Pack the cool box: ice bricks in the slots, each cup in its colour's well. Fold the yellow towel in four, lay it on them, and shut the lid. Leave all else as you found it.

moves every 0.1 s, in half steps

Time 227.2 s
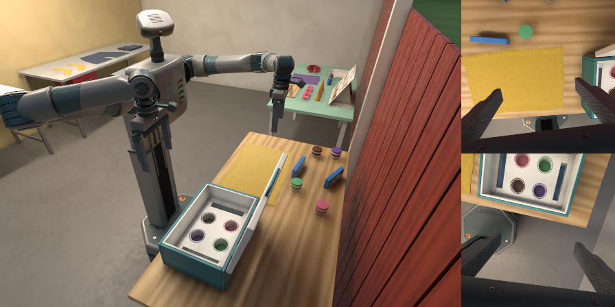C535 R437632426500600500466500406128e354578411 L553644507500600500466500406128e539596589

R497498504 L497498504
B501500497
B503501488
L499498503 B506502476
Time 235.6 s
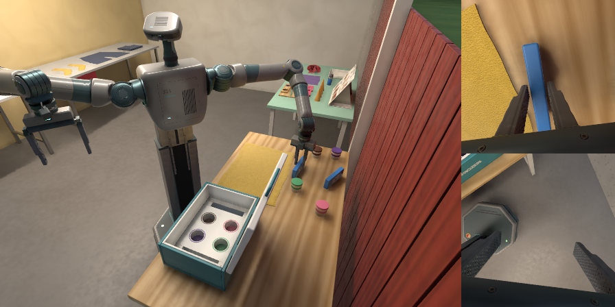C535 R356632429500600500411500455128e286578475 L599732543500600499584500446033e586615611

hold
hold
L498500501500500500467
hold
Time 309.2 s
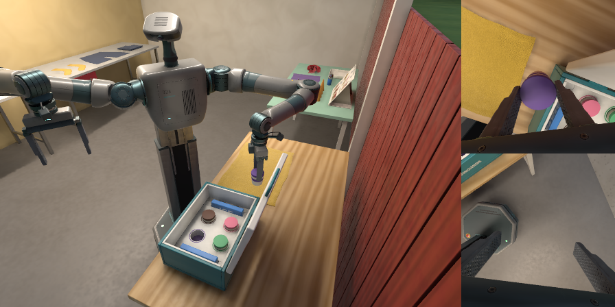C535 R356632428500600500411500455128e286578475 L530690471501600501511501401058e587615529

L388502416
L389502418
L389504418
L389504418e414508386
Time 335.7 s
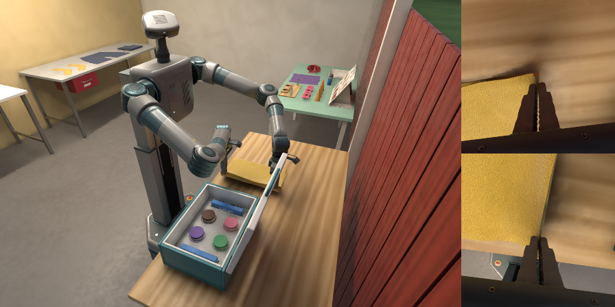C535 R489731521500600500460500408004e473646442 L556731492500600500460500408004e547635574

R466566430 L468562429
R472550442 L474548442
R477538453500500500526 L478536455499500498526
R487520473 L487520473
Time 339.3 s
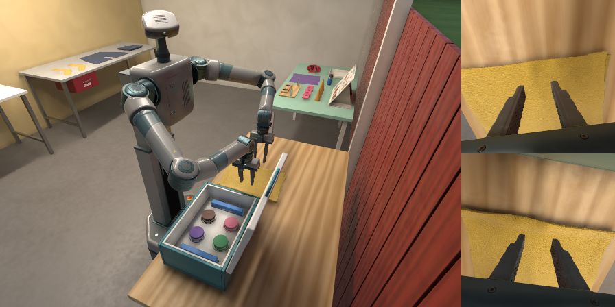C535 R520725498507598516408500539046e455651427 L540725544494598483592499461046e552636636

hold
hold
hold
R496518502 L497518504
R495538503500502500500 L496538506500502500500
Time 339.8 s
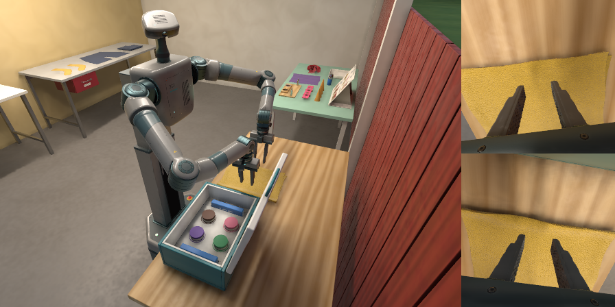C535 R520726498507598516408500539046e455651427 L540726544494598483592499461046e552636636

R493564503 L494562510501502502500
R493574503 L494572510
R495568503 L496566506
R495554503 L495552504
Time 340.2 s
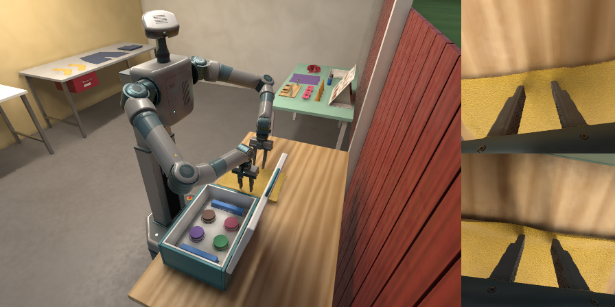C535 R519738499507599516408500540046e454657430 L539738545493598484592501460046e550643636

R496536502 L496536502
R496528500e501508506 L498526501
R497516499 L498516501
R500508500500500500490 L498508501500500500490
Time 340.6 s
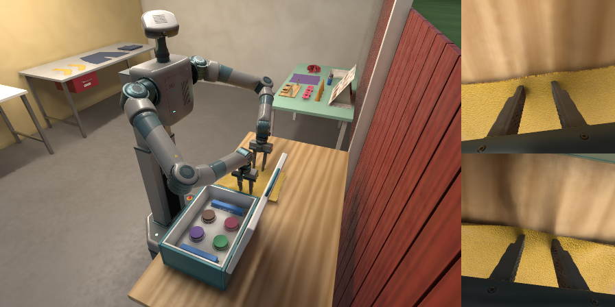C535 R519742499507598516408500540046e454659431 L539741545493598484592500460046e549645635

R498506501
R496506502500500500490 L496506502500500500490
hold
R494504501500500500490 L495506503500500500490
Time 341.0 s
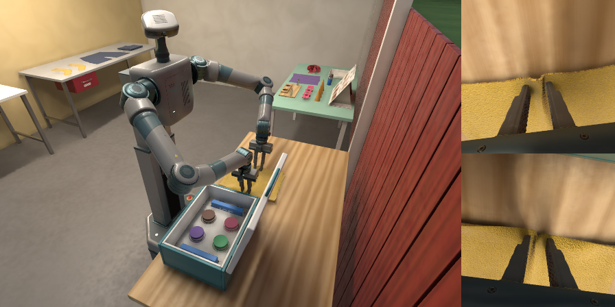C535 R519742499507598516408501540019e454659431 L539742545493598484592500460019e549645636

R492504502 L493506503
R492506502500500500491 L493506503502500499490
R492506502
R492504502501500502495 L493506503502500499494
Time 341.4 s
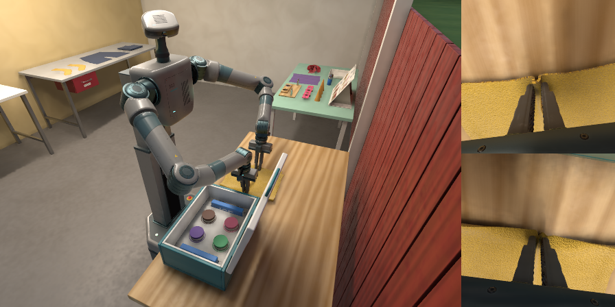C535 R519742499508598516408501540006e453659431 L538742545494598484592499460010e549646636

R492504502501500502495 L493504503501500502494
R492502502 L494504505501502502495
L494502505501500502495
R494496501 L495496504501500502495
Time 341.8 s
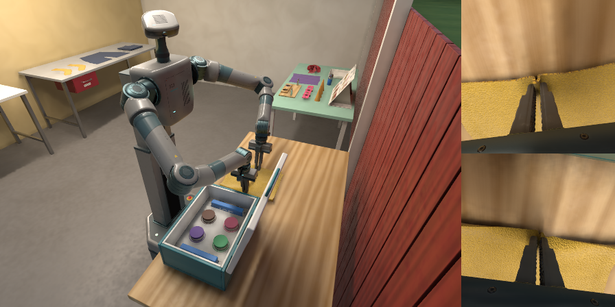C535 R518742499508598516408501540006e453659430 L538741545493598484591500460009e549645636

R495472498498500501490 L495474504
R495442498 L497444504
R497408499 L497408504e514448506
R496384500 L498384501e518434505
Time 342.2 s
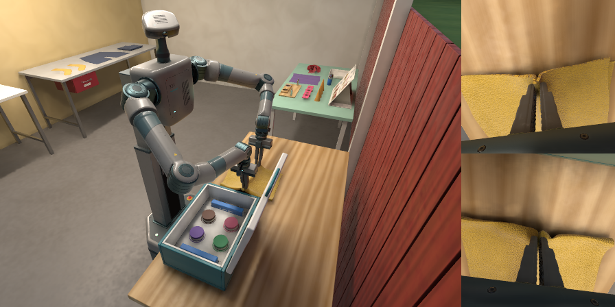C535 R518734499507598516408500540005e454655429 L538734546493598484592500460008e550642637

R496372497 L496372500
R494368496 L493370499
R489370496501500502500 L490370498
R487370495 L489370496
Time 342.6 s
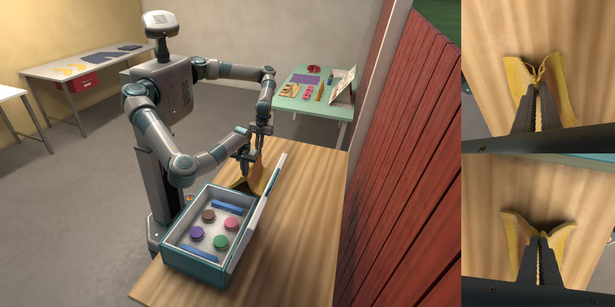C535 R517710499508598516408501540005e456644425 L537710545493598483592500460008e552630639

R483372493 L484370494e513428494
R480372490 L480370492
R474370488 L475370490
R472372489 L472372489
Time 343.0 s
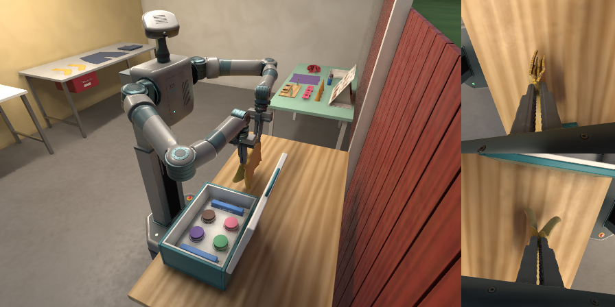C535 R514688497508598516409501540005e456633421 L534688544493598483592500460008e554618638

R472372487 L472372489
R472376487e497420486 L472376489
R474392488 L475392490
R478414491 L480414492e502446481
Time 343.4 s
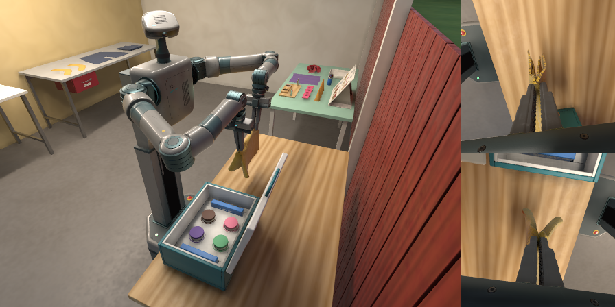C535 R510669495508598516408501540005e455620418 L530669542493598484592500460008e555607635

R487446495 L487446495e501464488
L493474499
hold
hold
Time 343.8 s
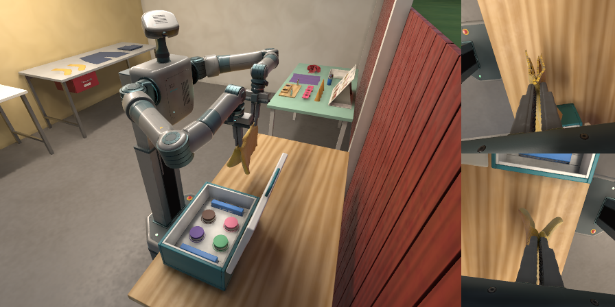C535 R509664495507598516408500540005e455616418 L529664541492598484592501460008e555603634

hold
hold
hold
hold
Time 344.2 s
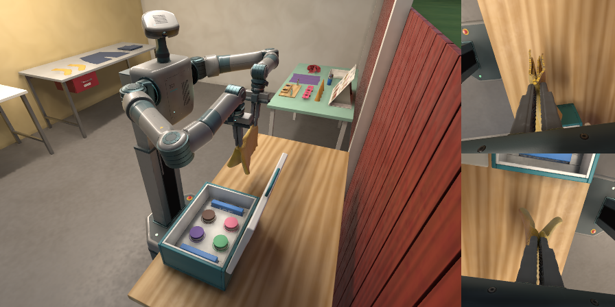C535 R509664495507598516408500540005e455616418 L529664541492598484592501460008e555603634

hold
hold
hold
hold
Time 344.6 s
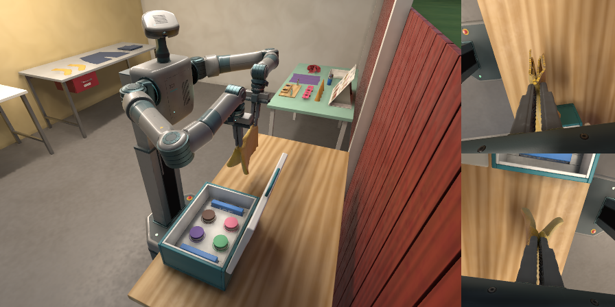C535 R509664495507598516408500540005e455616418 L529664541492598484592501460008e555603634

hold
hold
hold
hold
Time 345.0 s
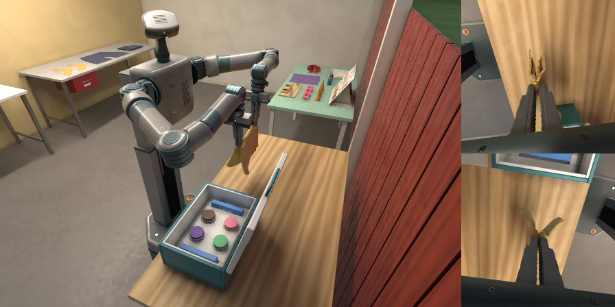C535 R509664495507598516408500540005e455616418 L529664541492598484592501460008e555603634

hold
hold
hold
hold
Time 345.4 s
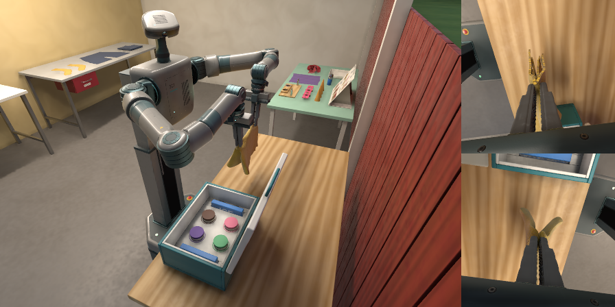C535 R509664495507598516408500540005e455616418 L529664541492598484592501460008e555603634

hold
hold
hold
hold
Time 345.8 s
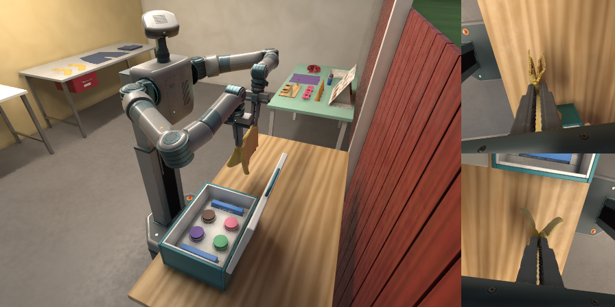C535 R509664495507598516408500540005e455616418 L529664541492598484592501460008e555603634

hold
hold
hold
hold
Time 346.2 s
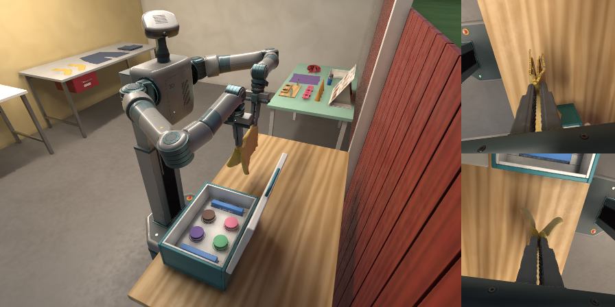C535 R509664495507598516408500540005e455616418 L529664541492598484592501460008e555603634

hold
hold
hold
R475498481 L476498483
R452498461 L454500465
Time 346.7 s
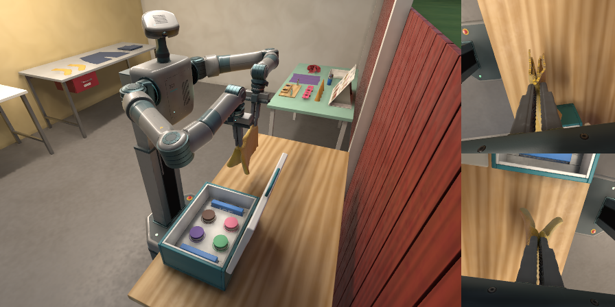C535 R509664495507598516408500540005e454616417 L529664541492598484592501460008e555603633

R426500438 L426500440
R410502424 L411502426501500497500
R402502417 L401502419
R399502416 L400502417e499490365
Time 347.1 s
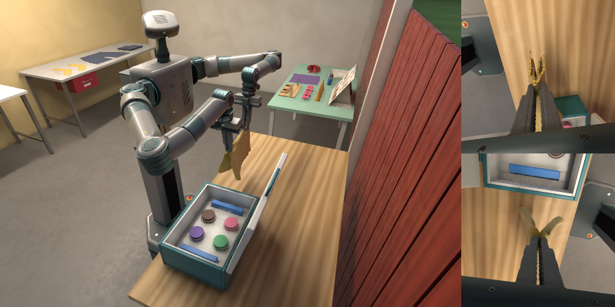C535 R496665483508598516408501540005e438617408 L516665530493599484592500460008e557602616

R400500417 L399502420e493490366
R403500418 L401502419e485490363
R403502418 L399502420e476490363
R402502417 L399502420
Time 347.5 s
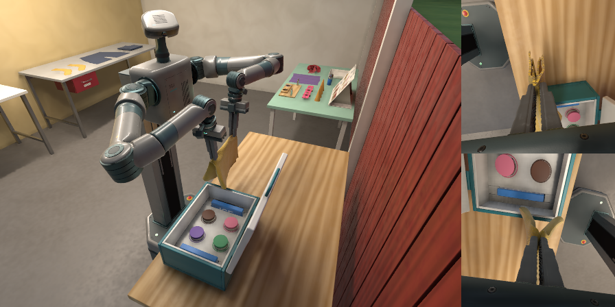C535 R480665469508598516408500540005e414616401 L499665516494599484592500460008e555599593

R400502417 L401504419
R400502417e347488496 L401506419
R403506418499500503500e347482505 L403508420501500502500
R404510417 L402512421
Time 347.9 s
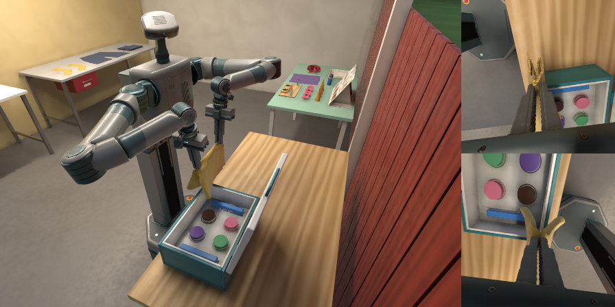C535 R463666454508598516408500540005e387615400 L483666501493599485592500460008e548599571

R404514417500500504500 L403514420502500504500
R406520417501500506500 L405522419501500506500
R408526416502500508500 L408528420502500508500
R412532416503500510500 L412536418503500510500
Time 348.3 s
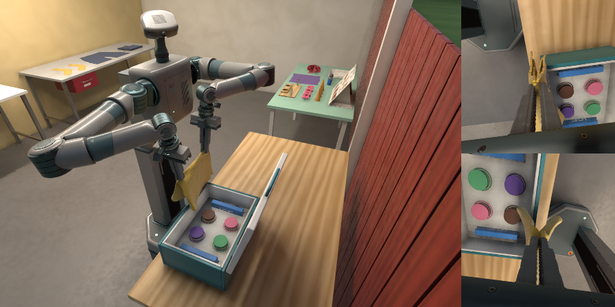C535 R447669440505598518408497540005e363612404 L467670487491599486592503460008e538601552

R417540416502500513500 L416544418503500512500
R424548417503500514500 L425552419506500513500
R455558417503500514500 L456560419505500511500
R495562416503500512500 L495564420503500510500
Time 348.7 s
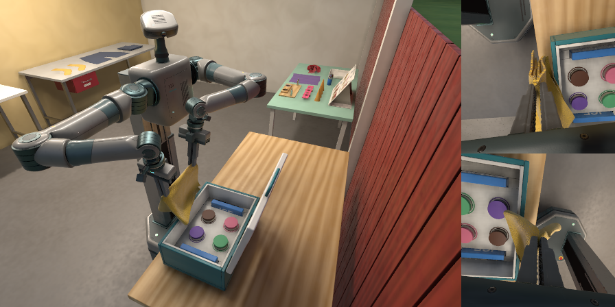C535 R435677426498598521409490540004e352610408 L455678473484598489591510460008e527610538

R541562424 L542564426501500506500
R576558437 L579560437500500504500
R595554445 L598556446
R600552449e604538472 L603554452
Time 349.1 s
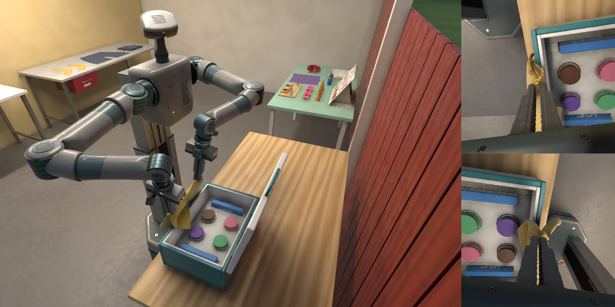C535 R443687415495597523409486539004e364615404 L462687462481598490591513460008e526618537

R600554449495500498500 L603556452498500496500
R600554449495500494500 L603558452497500493500
R601558451492500488500 L605560451494500487500
R601562451489500483500 L606562453491500482500
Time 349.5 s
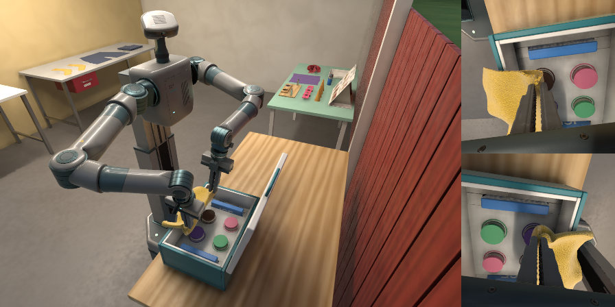C535 R462698405497598521409488540004e380621401 L481698452483598489591511460008e526623538

R601566456486500476500 L605566456488500475500
R597566457485500469500 L601568460488500470500
R586562463485500469500 L592564464487500469500
R576554468486500471500 L579558471487500473500
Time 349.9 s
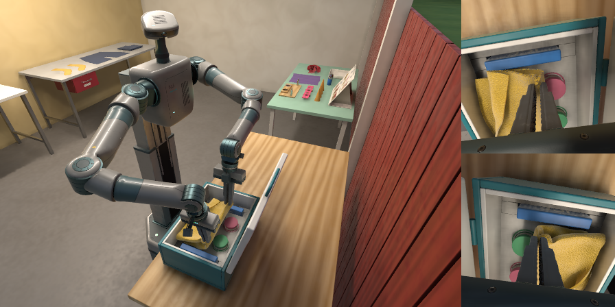C535 R478709397510598515408504540004e388627401 L498710444497599483591496459008e524627536

R561546475488500475500 L565548478489500477500
R549538481490502480500 L552540484491500482500
R530522488 L533524491494500487500
L519512498
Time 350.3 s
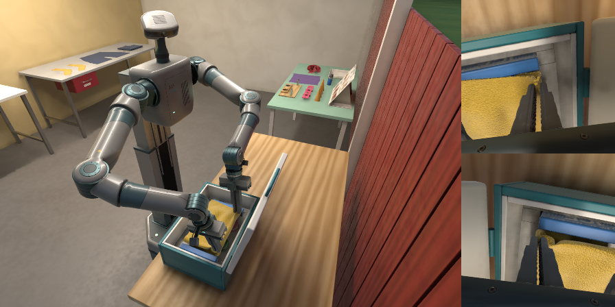C535 R487717394521597510409516540004e391632401 L507717440507597478590484460008e522630536

R504498500496500497500
R501496502 L504500505
hold
R501496502499500498500
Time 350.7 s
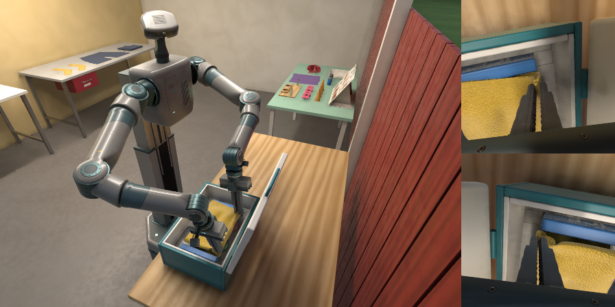C535 R488718393522597509410517539004e391632401 L507718440508597477590483460008e522630536

hold
hold
R499494503499500498522 L503498505501500497518
R498492501
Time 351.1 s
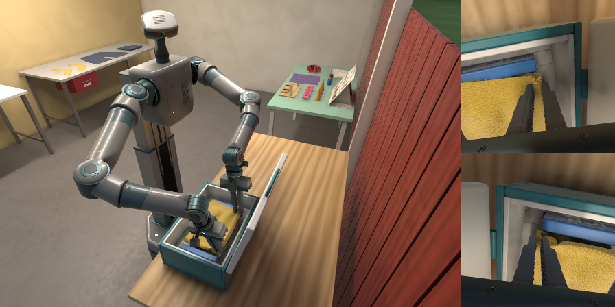C535 R488718393522597509410517539024e391632401 L508718440509597478590483460026e522630536

R499490503 L503496505
R500486504 L499488503
R498462505 L499464503
R498434505 L499438507
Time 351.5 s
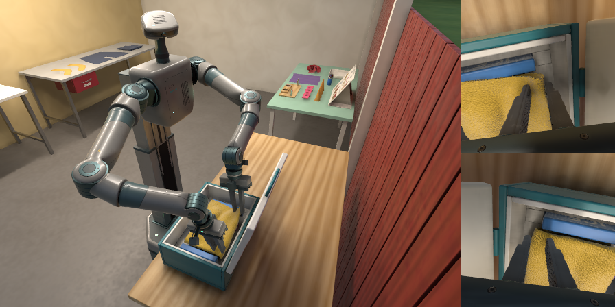C535 R488714393523597509410518539026e390631401 L508715440509597478590482460026e522629536

R497400508 L495414531503504501500
R495378513499500498500e486454494 L490406562505510502500
R494364519 L494420598509518500500
R492358524501500497500 L502440623512522501507
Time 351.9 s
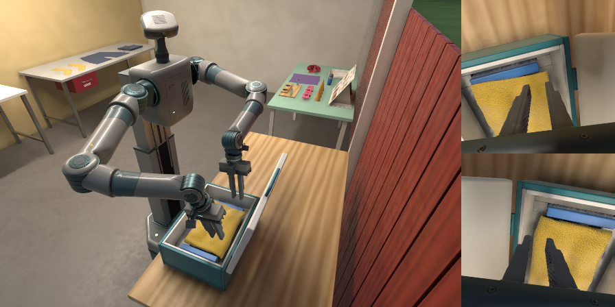C535 R487695395524597508410519539026e387624400 L507701450508598480587483454026e530619541

R491358527501500497500 L510462640512524503500
R493358526503500496500 L514474644512524503509
R493360523503498496500 L518478647514524502500
R496360524503498496500 L516480648514524502509e556470593
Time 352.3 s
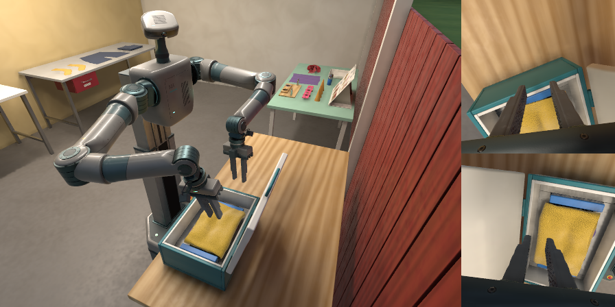C535 R486671399526596510410521539026e384617400 L509696474505599485580487441051e542613557

R501360524501498497500 L518480647514524502500
R509360522500500496500 L519482649514524502508
R525362519500500496500 L519482649514522502500
R543368515502500495503 L521482648514524502509
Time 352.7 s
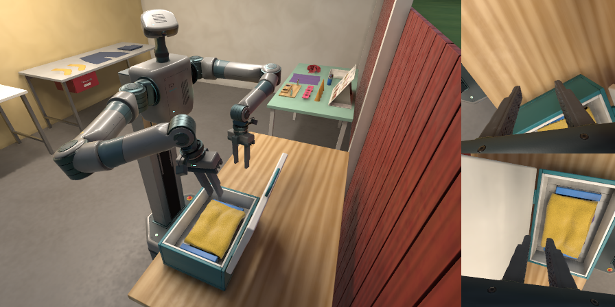C535 R489648402529595510411523539026e387611400 L512693498503600491571492430068e550608574

R570384506 L520480646514524502500
R593402499502498495504 L520482642514524502512
R615430493 L515484622512520503500e518474587
R627452487500500496503e630474517 L511488597510514502500e512480565
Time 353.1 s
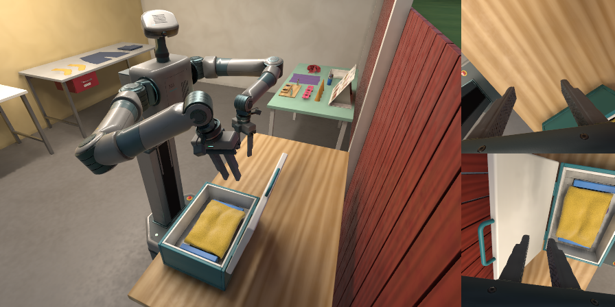C535 R504632401531594512411524539035e404606400 L516690520502600497562497421080e555604592

R633470482500500496500e636470523 L506492562507508501500
R632476478497500495505
R614486483497500495500
R589490486
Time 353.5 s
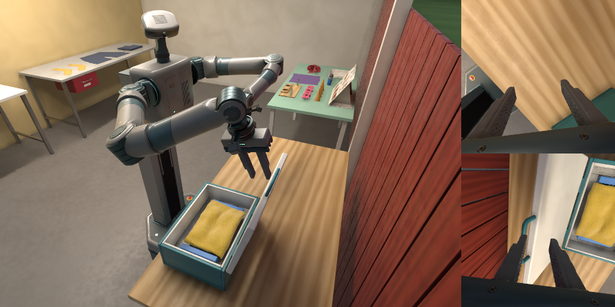C535 R526629398533594512411526538040e425601404 L516689525501600500560499420080e556602597

R552494493
R523496498
hold
hold
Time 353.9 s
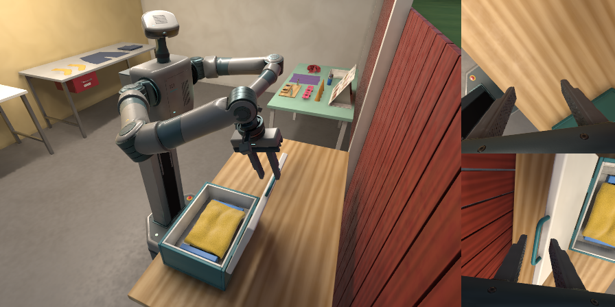C535 R530628397533594512412527538040e432600406 L516689525501600500560499420080e556602597

hold
hold
hold
hold
R501496506 L503500505
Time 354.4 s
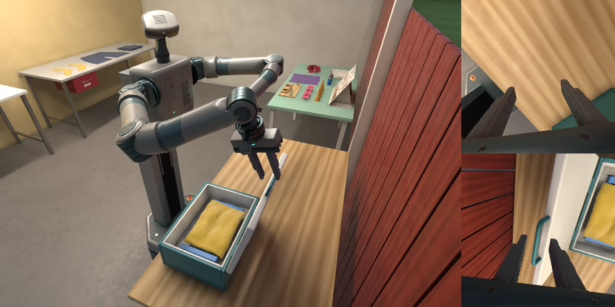C535 R531629397534594511412527539040e432600406 L516689525501600500560499420080e556602597

R502496508
hold
hold
hold
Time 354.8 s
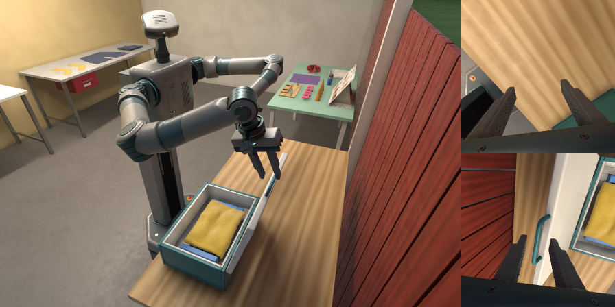C535 R531628397534594511412527539040e432600406 L517690525501600500560499420080e556603598

hold
R506516504
R513534505501500502490
R518550505
R518548505
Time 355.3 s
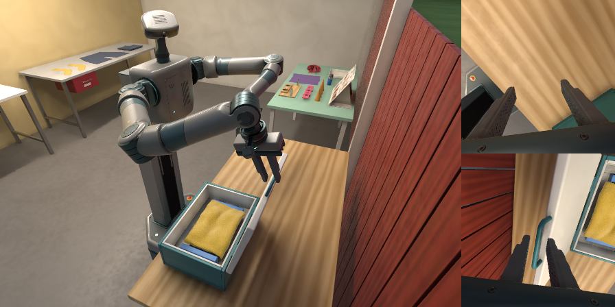C535 R533633397533594512412526539030e433602407 L517689525501600500560499420080e556603598

R511534504
hold
hold
R497498504500500500490
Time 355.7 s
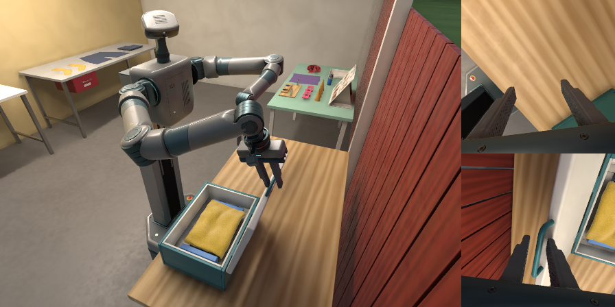C535 R534638397533594512412526539030e434604407 L517690525501600500560499420080e556603598

hold
hold
hold
R498498505500500500480
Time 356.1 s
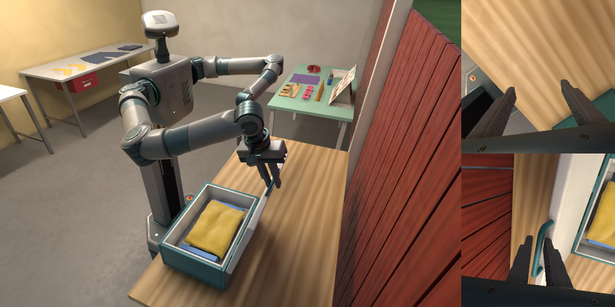C535 R534638397533594512411526539020e434604407 L517690525501600500560499420080e556603598

hold
R501496502
hold
R497494504
R479490512
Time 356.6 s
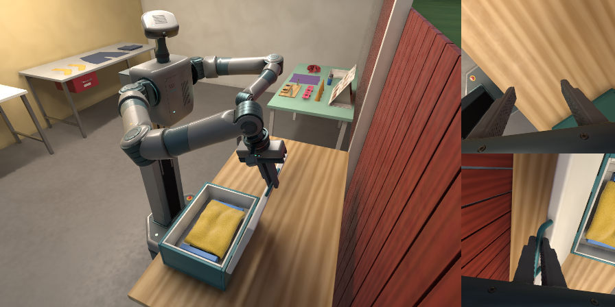C535 R534638398532594512412526539010e434604407 L517690525501600500560499420080e556603598

R456484524
R421478538501500502500
R396478551503498505500
R379484557
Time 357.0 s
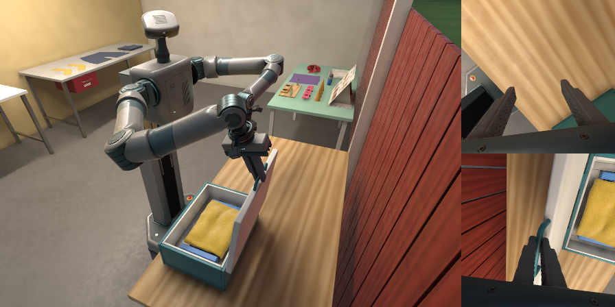C535 R522635403533594512412526539010e423605403 L517689525501600500560499420080e556603598

R371492560503498507500
R368504562
R368514562503500507500
R370526561503500507500
